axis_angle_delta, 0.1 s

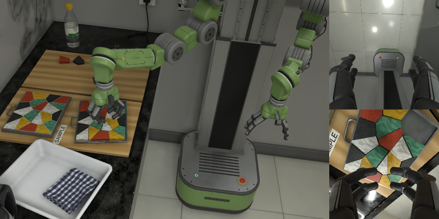R 466 -531 76, 0 0 -100, -64 77 0, 24, tips 18 -20 131, 18 20 130, -18 20 130, -18 -21 131. L 381 77 26, 0 0 -100, 0 -100 0, 126, tips 18 74 147, 18 -74 147, -18 -74 147, -18 74 147. Base. Camera 1405 -278 978, -75 -3 -66, -11 99 7

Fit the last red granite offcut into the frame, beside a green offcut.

right position: 0.0 0.1 0.1; gripper: 2.4; thumb: 0.0 0.0 0.0; index: 0.0 0.0 0.0; middle: 0.0 0.0 0.0; ring: 0.0 0.0 0.0
left position: 0.0 0.1 0.0
base: 0.0 -0.4 0.0
